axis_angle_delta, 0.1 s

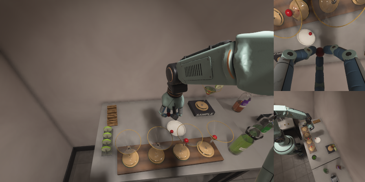R 421 19 270, 10 -5 -99, 66 75 2, 16, tips 0 -16 146, 15 9 146, -12 8 146. Base. Camera 54 203 751, 75 -6 -66, -8 -100 0

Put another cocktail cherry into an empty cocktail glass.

position: -4.2 2.4 -0.4; rotation: 0.17 0.48 0.86 7.5; gripper: 0.1; thumb: 0.0 0.6 -0.2; index: -0.6 -0.4 -0.3; middle: 0.5 -0.3 -0.2
base: 0.0 0.0 0.0
